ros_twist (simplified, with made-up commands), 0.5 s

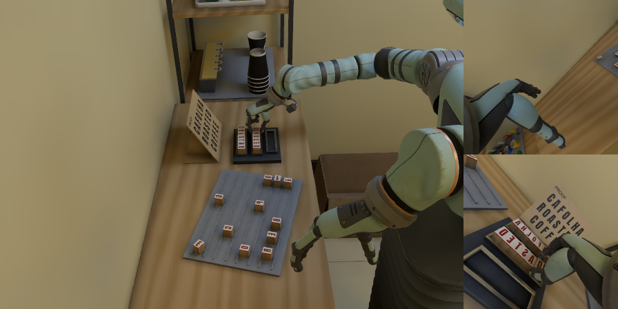R 495 -472 44, 7 1 -100, 100 -1 7, 8, tips 12 24 104, 13 52 105, 6 38 53. L 391 324 392, 0 0 -100, -100 0 0, 81, tips 13 10 103, 18 -89 104, 3 -89 105. Base. Camera 491 738 903, 6 -78 -62, -100 -3 -6

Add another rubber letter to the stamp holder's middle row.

right_twist: {linear: {x: 0.001, y: 0.000, z: -0.009}, angular: {x: 0.00, y: 0.00, z: 0.00}}
right_gripper: {position: 0.000}
right_thumb: {thumb_x: -0.005, thumb_y: -0.055, thumb_z: 0.023}
right_index: {index_x: -0.012, index_y: 0.053, index_z: 0.027}
right_middle: {middle_x: 0.000, middle_y: 0.000, middle_z: 0.000}
left_twist: {linear: {x: 0.000, y: 0.001, z: 0.000}, angular: {x: 0.00, y: 0.00, z: 0.00}}
left_gripper: {position: 0.081}
left_thumb: {thumb_x: 0.000, thumb_y: 0.000, thumb_z: 0.000}
left_index: {index_x: 0.000, index_y: 0.000, index_z: 0.000}
left_middle: {middle_x: 0.000, middle_y: 0.000, middle_z: 0.000}
cmd_vel: {linear: {x: 0.000, y: 0.000}, angular: {z: 0.000}}
